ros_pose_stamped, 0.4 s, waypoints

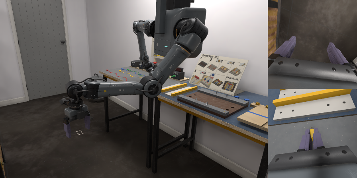R -119 -419 29, -32 72 -62, 92 40 -1, 12. L 618 232 42, 0 -1 -100, -86 -51 0, 94. Base. Camera 609 1082 527, -29 -90 -32, -95 30 0
right_pose: {position: {x: -0.1193, y: -0.4187, z: 0.0286}, orientation: {x: -0.495, y: -0.751, z: -0.236, w: 0.368}}
right_gripper: {position: 0.0120}
left_pose: {position: {x: 0.6178, y: 0.2319, z: 0.0422}, orientation: {x: 0.868, y: -0.497, z: 0.003, w: 0.002}}
left_gripper: {position: 0.0940}
base: {forward: 0.0000, left: 0.0000, turn_left: 0.000}

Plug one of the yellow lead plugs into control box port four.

right_pose: {position: {x: -0.1310, y: -0.5036, z: 0.0513}, orientation: {x: -0.330, y: -0.842, z: -0.121, w: 0.409}}
right_gripper: {position: 0.0000}
left_pose: {position: {x: 0.6180, y: 0.2316, z: 0.0423}, orientation: {x: 0.868, y: -0.497, z: 0.003, w: 0.003}}
